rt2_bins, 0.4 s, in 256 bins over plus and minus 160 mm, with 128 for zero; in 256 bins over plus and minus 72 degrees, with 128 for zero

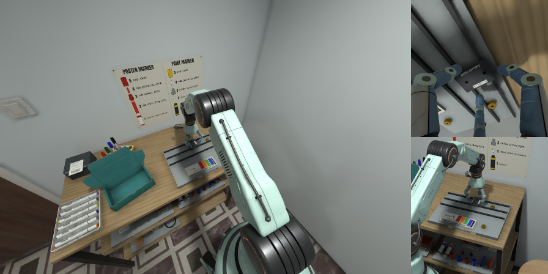R 582 -168 55, 0 -1 -100, 35 -94 0, 75, tips 0 -46 147, 39 23 146, -39 23 147. Base. Camera 36 159 713, 55 -45 -70, -63 -78 0

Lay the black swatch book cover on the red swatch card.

0 128 128 123 128 128 128 119 128 128 128 128 128 128 128 128 128 128 128 128
